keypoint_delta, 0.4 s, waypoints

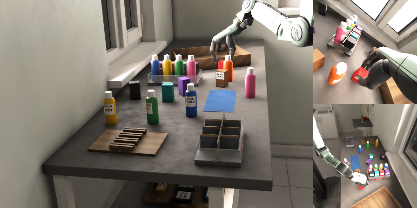R 270 412 1677, 0 100 0, -89 0 45, 31, tips 20 30 149, 31 79 150, 9 80 150, -13 48 78. Base. Camera 482, -2 34 94, 100 6 0

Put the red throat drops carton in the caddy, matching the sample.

R497449493486501507515501492t501510498i499494499m499494498r500500495
